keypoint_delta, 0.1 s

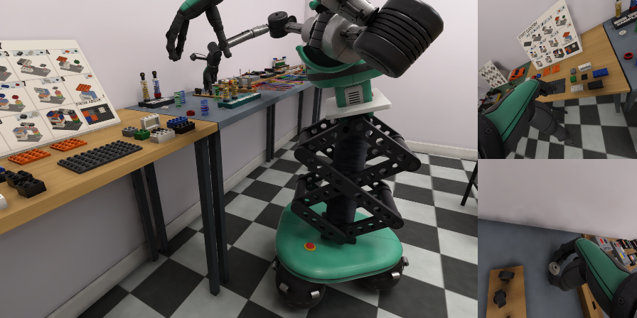R -167 227 1417, 0 100 0, -36 0 93, 27, tips 15 25 125, 24 66 125, 6 66 125, -10 40 66, -22 39 59. L -85 21 633, 1 100 1, 99 -1 -11, 96, tips 15 12 123, 21 -106 124, 4 -106 125, -13 -107 122, -28 -104 102. Base. Camera 1042, -1 41 91, 100 3 0

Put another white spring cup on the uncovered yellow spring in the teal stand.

R500502501493500517506500484t501507498i499498499m500497499r500500497l500500498 L499500501501500499501500499 B500500500
